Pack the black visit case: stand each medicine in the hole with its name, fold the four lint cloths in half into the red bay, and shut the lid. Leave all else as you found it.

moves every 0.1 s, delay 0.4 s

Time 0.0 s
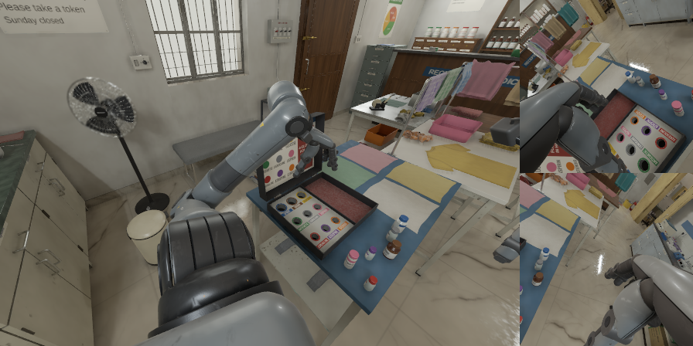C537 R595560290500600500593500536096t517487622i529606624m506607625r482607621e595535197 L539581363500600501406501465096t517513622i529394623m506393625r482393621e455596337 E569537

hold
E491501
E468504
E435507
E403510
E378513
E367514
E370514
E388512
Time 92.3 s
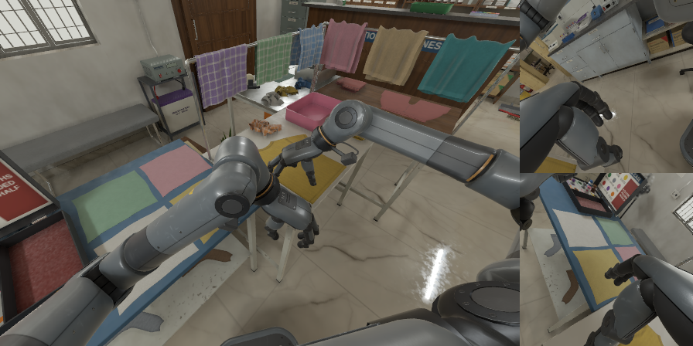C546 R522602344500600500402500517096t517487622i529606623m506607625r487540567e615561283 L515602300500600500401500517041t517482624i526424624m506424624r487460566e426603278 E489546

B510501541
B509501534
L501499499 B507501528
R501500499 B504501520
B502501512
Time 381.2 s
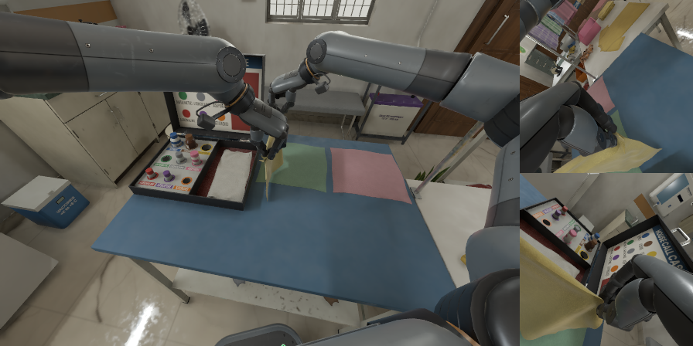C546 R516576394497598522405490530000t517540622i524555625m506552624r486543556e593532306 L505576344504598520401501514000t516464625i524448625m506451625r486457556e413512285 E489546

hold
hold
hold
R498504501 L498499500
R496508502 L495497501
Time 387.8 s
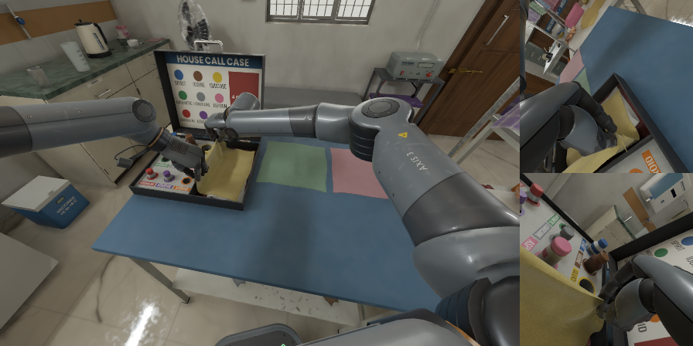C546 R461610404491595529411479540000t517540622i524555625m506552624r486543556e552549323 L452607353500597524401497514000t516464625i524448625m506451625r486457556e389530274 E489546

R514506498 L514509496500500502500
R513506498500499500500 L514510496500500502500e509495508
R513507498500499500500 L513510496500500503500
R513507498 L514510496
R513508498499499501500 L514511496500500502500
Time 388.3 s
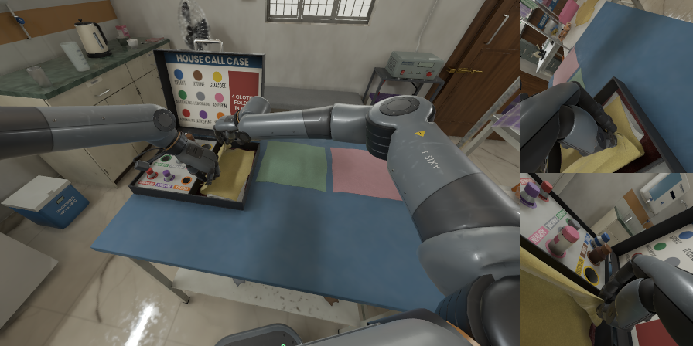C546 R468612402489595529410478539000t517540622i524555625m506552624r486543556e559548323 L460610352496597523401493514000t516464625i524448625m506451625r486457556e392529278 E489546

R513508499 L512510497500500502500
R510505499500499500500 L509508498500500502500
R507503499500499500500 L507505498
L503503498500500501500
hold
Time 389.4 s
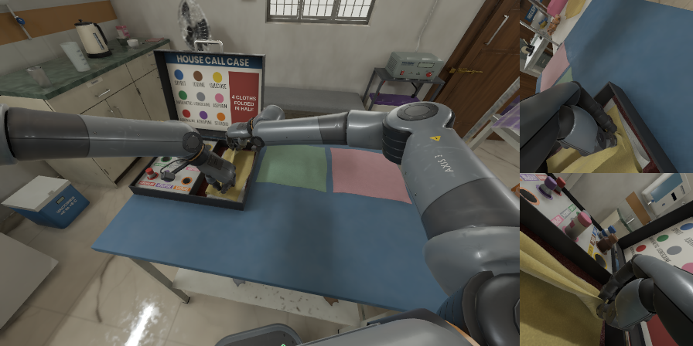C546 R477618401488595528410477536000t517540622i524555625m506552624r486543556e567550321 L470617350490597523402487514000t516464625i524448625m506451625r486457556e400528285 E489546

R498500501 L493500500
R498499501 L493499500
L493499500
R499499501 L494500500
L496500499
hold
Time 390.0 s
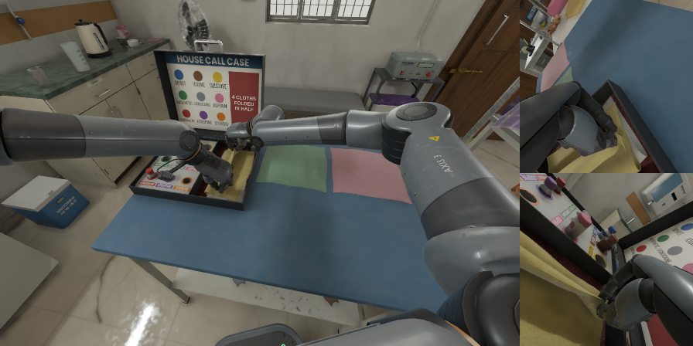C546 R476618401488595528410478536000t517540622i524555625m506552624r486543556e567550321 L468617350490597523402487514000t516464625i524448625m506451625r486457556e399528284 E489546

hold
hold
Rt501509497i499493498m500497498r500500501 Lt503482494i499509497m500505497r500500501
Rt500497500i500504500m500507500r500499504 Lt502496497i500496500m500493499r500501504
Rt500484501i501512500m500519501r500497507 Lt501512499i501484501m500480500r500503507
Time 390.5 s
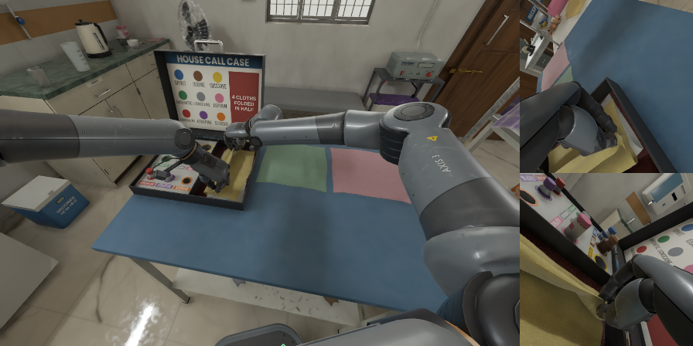C546 R475618401488595528410478536000t517540622i524555625m506552624r486543556e566550321 L465616350490597523402487514000t516464625i524448625m506451625r486457556e397528283 E489546

Rt499479502i502517500m500517501r500499506 Lt501518500i502482500m500477500r500501506
Rt499482501i502516500m500516501r500500506 Lt500518500i502481499m500481500r500500506
Rt500491500m500508500r500500504 Lm500491500r500500504
Lt500503500
hold
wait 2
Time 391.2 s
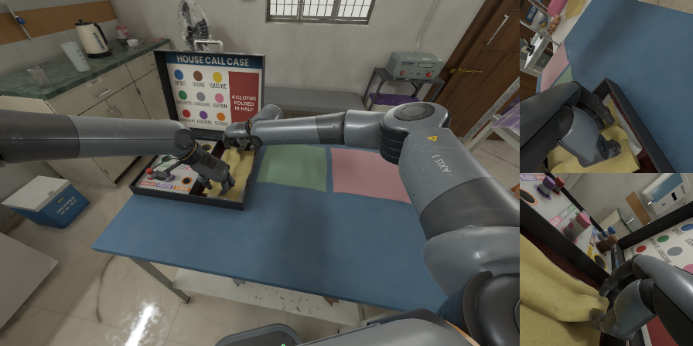C546 R476618401488595528410477536033t517522624i526571625m506571625r487541564e566550321 L465617350490597523402487514033t517478624i526431625m506428625r487459564e397528283 E489546

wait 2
R502494499 L501495500
R504488499 L503489499e502492498
R505483499 L504484498
R505480498 L505481497
R506478499500499499500 L504479496500500498500
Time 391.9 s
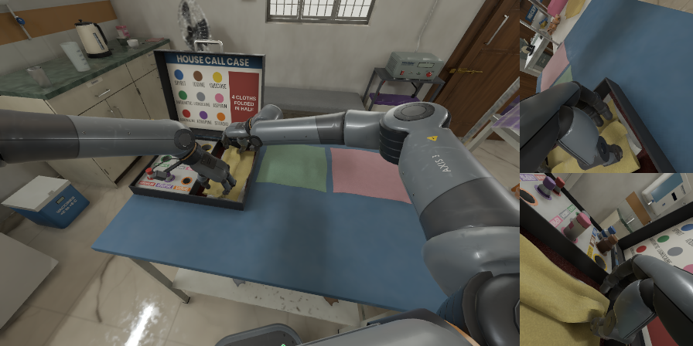C546 R476618401488595528410478536040t517519623i526575625m506575625r487540566e566550321 L465617350490597523402487514040t517481624i526425625m506425625r487460566e397528283 E489546

R505478499500498498500 L503480496499500496500
R505478499500498497500e503486498 L503480496499500496500
R504479499 L502480496499500497500
R504484499499499498500 L502484496499500498500
R503490500 L502490498500500498500
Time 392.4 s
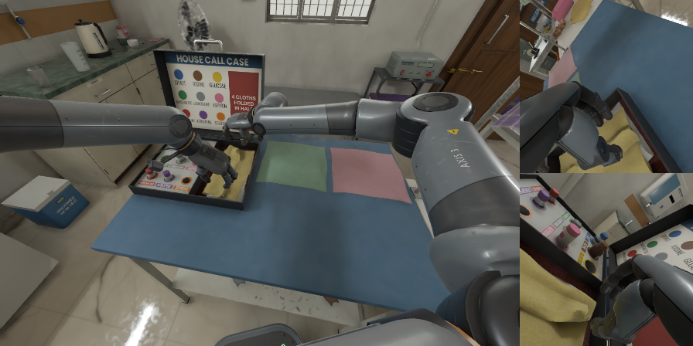C546 R479607400488595528409478535040t517519623i526575625m506575625r487540566e570545320 L467606349492597523402489514040t517481624i526425625m506425625r487460566e397524280 E489546

R501495500500500499500 L501496499e500496498
hold
L500500500
R500500500
Rt500504500i500497500m500497500 Lt500495500i500503500m500503500
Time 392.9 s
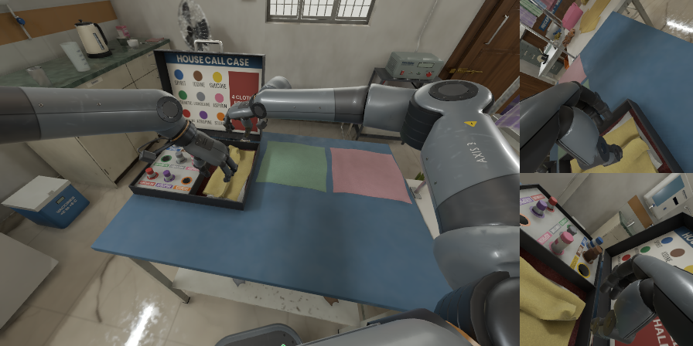C546 R481599400491596528408482533040t517519623i526575625m506575625r487540566e571540319 L469599347497597522401494514040t517481624i526425625m506425625r487460566e394523277 E489546

R498503499t500506500i500495500m500495500 L499503502499500500500t500493500i500505500m500505500
R496506499499499499500i500495500m500495500 L497506503498500499500t500493500m500505500
R494509499499499498500t500504500i500495500m500495500 L495508505498500499500t500494500i500505500m500505500
R492511499499499497500t500504500i500495500m500495500 L494510506497500499500t500495500i500505500m500505500
R492512498498499497500i499495500m500495500 L494511505497500499500t500496500i500505500m500505500
R492511498498499498500t500504500i499495500m500495500 L494510506497500499500t500495500i500505500m500505500
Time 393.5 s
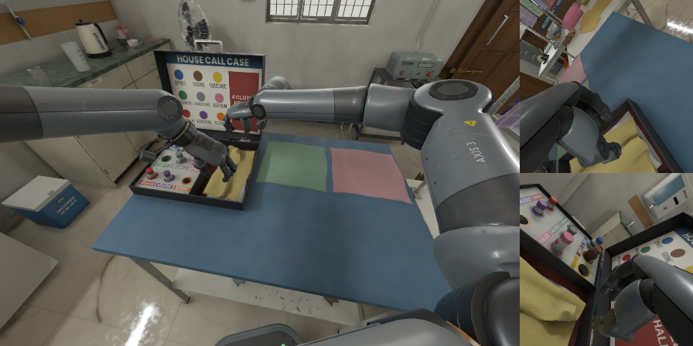C546 R480599400491596528407482533032t517523623i526571625m506571625r487540566e571540319 L468600347497598521401494514032t517476624i526428625m506428625r487460566e395522278 E489546

R492511498499499498500t500504500i499495500m500495500 L494510506497500499500t500495500i500505500m500505500
R492511498499499498500i499494500m500495500 L495510506497499499500t500495500i500505500m500506500
R492511498499500498500t500504500i499494500m500495500 L495510506497499499500t500495500i500505500m500506500
R492511498499500498500t500504500i499494500m500495500 L494511506498500499500t500495500i500505500m500506500
R492511498498499497500t500504500i499494500m500495500 L494511506498500499500t500494500i500505500m500506500
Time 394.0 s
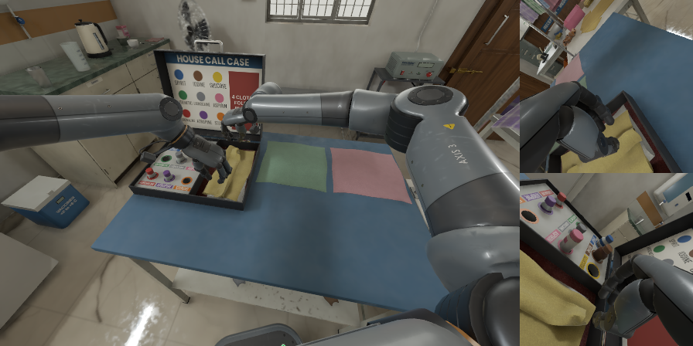C546 R476605399495597524406487532020t517528624i525564625m506564625r487540566e566543321 L465605350499599515401497514017t517469624i525436625m506436625r487460566e395528280 E489546

R493512498498499497500t500504500i499494500m500495500 L495511506497500499500t500494500i499505500m500506500e505508507
R494512499t500504500m500495500 L496512505498500499500i499506500e505506506
R496513499t500504500i500497499m500496500 L497513502t500496499i500502499m500502499
R499513500t499505500e495503501 L499513500t500493497i500504498m500504498r500500499
R499513499t499505500 L499512500t501490497i500505498m500505498r500500498
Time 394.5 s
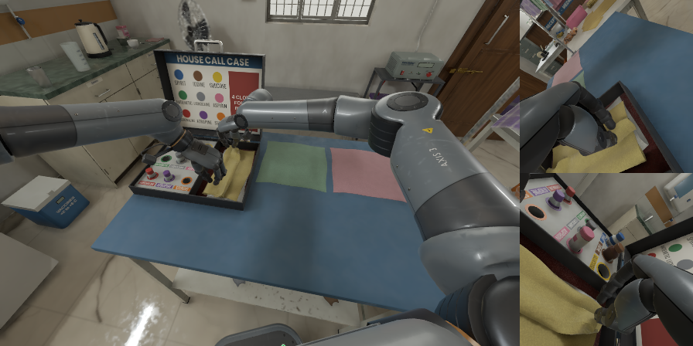C546 R472612398500598521405493531006t517534624i524555625m506556625r487540566e560546322 L462611353501599510401500514001t517461624i524443625m506445625r487460566e396533283 E489546

R499510500t500502500 L499510500t501494498i500504499m500504499r500500497
R500507500t501505498i500497499m500497498 L499507500t501496499i500503499m500502499r500500497
R500503500t501510496i499492498m500493497r500500497 L500503500t500497499i500502499m500501499r500500497
Rt502515494i499490497m500491496 Lr500499498
Rm500493497r500500497 Lt500496499
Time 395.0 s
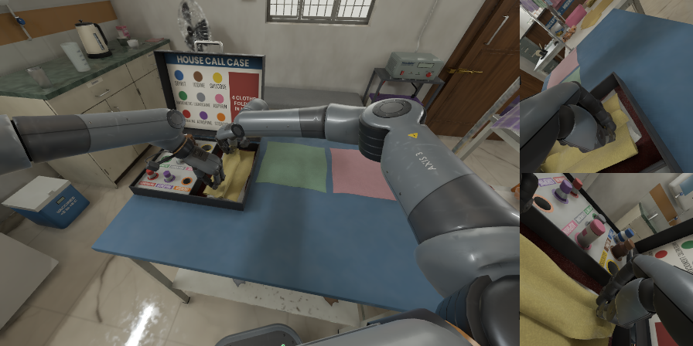C546 R470620397500598521405494531000t516539624i524552625m506552625r487540566e556549323 L461619354502600509401500514000t517457623i524446625m506449624r487460565e398537286 E489546

Ri499491496r500500497 Li500503500
Rr500500497
Rr500500497
Rr500500497 Lt501497499i500502499m500501500r500500501
Lt501498499r500501502
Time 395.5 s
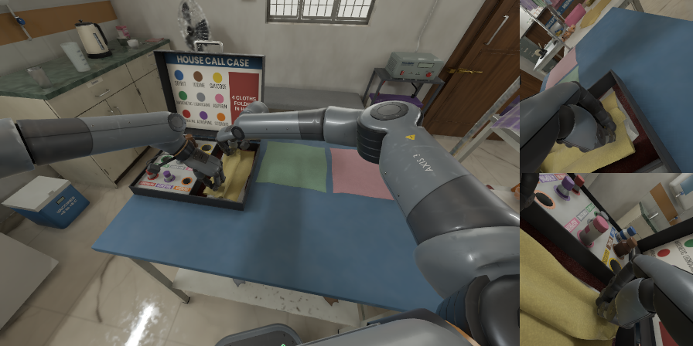C546 R470621398500598521405494531000t516541623i524550625m506548623r487541563e556550323 L461620354501600509401500514000t517458624i524446624m506449624r487459562e398538286 E489546

Rr500501498
R501500500r500501498 L501500500t500497499i500502499
R503500499 L503501500t500496499m500502499
R507501498r500501499 L507501499t500495499i500502499
R511501499r500501499 L510501498r500499499
R512501498 L512500497t501496499
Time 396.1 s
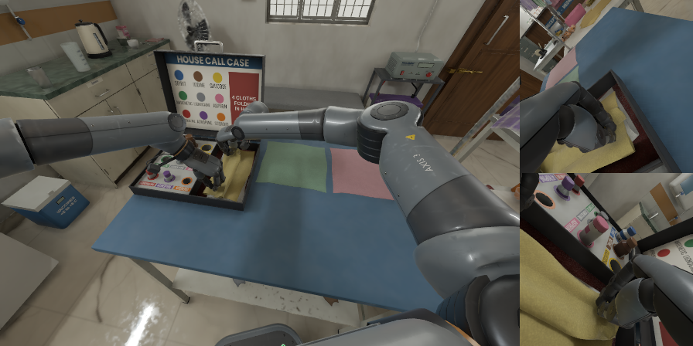C546 R470621398500598521405494531000t516541623i524550625m506548623r487541558e556550323 L461620354501600509401500514000t517458624i524447625m506449625r487460563e398538286 E489546

R512500498 L513500498t501497499
R513500498 L512500498r500500501
R513500498 L512500498t500495498i500503499
R512500497 L513500498t501489496i500506498m500505497r500500499
R513499498 L513500497t502484494i499509497m500507496r500500497
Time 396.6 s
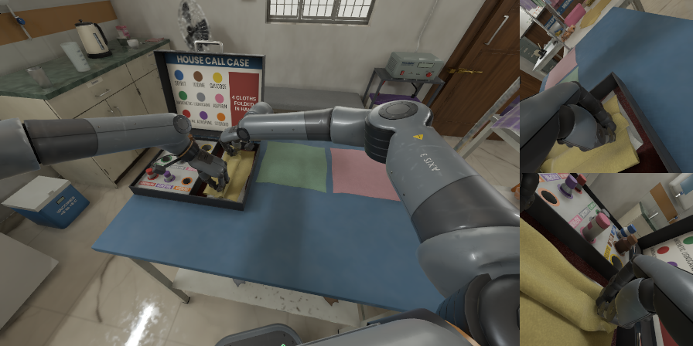C546 R474621397500598521405494531000t516541623i524550625m506548623r486542556e560550322 L465620354501600509401500514000t517458624i524446625m506449625r487459563e399538287 E489546

R513499497 L512499497t502484494m500507496e507495504
R512499498e510496497 L512499498r500500497
R512498498e510496497 L513498498r500499497
R512496498e510495497 L512497498
R511495498 L510495498r500499498
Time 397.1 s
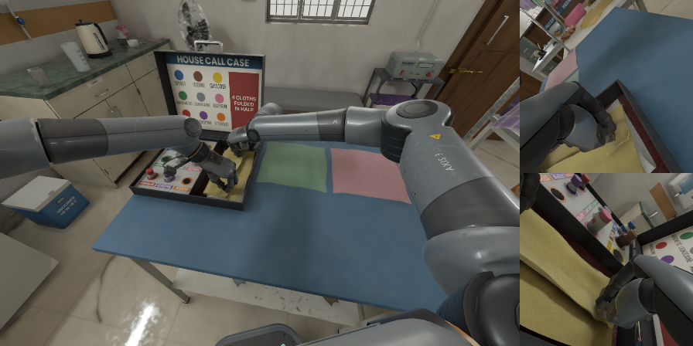C546 R481621396500598521405494531000t516541623i524550625m506548623r486542556e567549321 L472621353501600509401500514000t517456623i524447625m506450624r487459562e401538288 E489546

R507492498 L507492498r500499498
R504489500 L505489499
R502487500 L502488499t501493498i500505498m500503499r500499498
R500487501i499493497m500496497 L499487498t500500499i500501499m500500501r500500501
R499488502t502510496i500495497m500498498r500501499 L498487497r500501503
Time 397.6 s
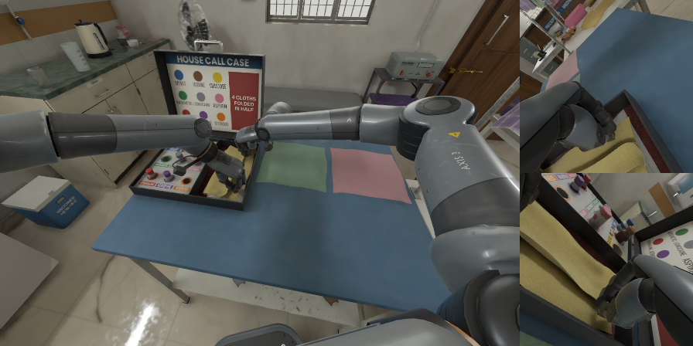C546 R488620394500598521405494531000t516541623i524550625m506548623r486542556e572546319 L478619351501600509401500514000t516456623i524447625m506450624r487458558e405535290 E489546

R498488502t500501499i500499499m500502500 L497487497i500501500r500502505
R498487503r500500501 L497488497t500497499i500502500m500501499
R498488503i500499500r500499503 L497488497t500496499
R498488502r500498504 L498488497
R498487502r500499503 L498488497i500502499
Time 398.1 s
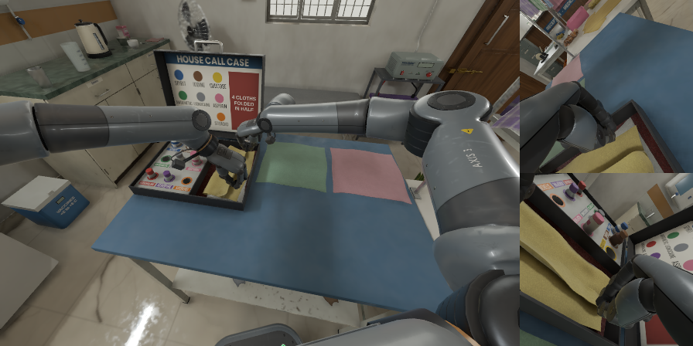C546 R489613395500598521405494531000t517542623i524551625m506548623r486543556e574544319 L479612350502600509401500514000t516458623i524446624m506449625r486457557e404532289 E489546

R499488503i500498499m500499500r500499502 L497488497e499492496
R499489503e497494500 L497488497
R499491502i500498499r500500501 L498491498
R499494501 L499495499
Rt501503500i500497499 L499498499
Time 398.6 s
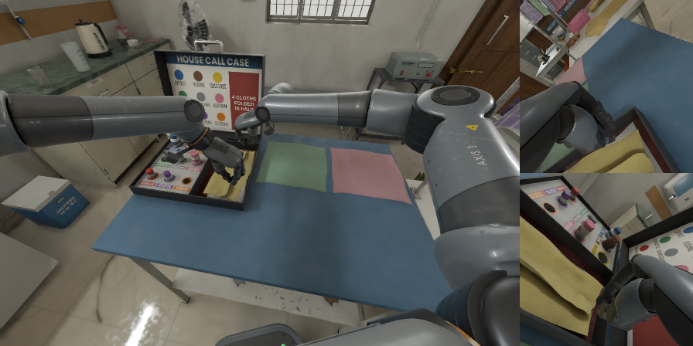C546 R488606396500598521405494531000t516540622i524552625m506550624r487542559e573542319 L478606349502600509401500514000t516458623i524447625m506449624r487459561e401529286 E489546

R500499500 L500499500
hold
hold
R498503500500500499500 L498504501
R496507499499500498500 L495508502499500500500
